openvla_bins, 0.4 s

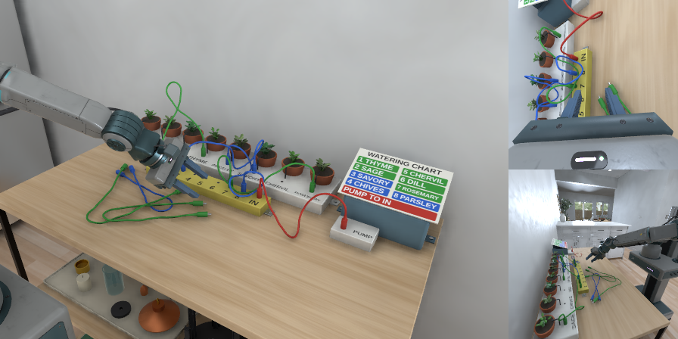R -137 36 987, 62 52 58, -34 85 -40, 44. Base. Camera 625, 4 -86 -51

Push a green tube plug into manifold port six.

119 145 130 54 97 70 102 128 128 128
